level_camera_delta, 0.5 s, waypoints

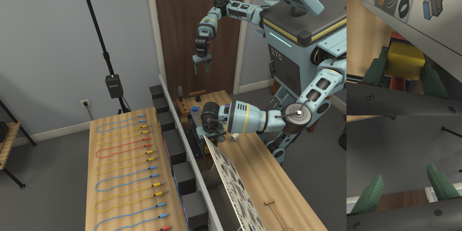R 118 813 1298, 0 100 0, -95 0 -31, 69. L 93 819 660, 0 100 0, -97 0 -24, 49. Base. Camera 937, -6 68 73, 100 9 0

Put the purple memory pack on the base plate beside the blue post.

R527506439 L500500500500500500510 B500500500
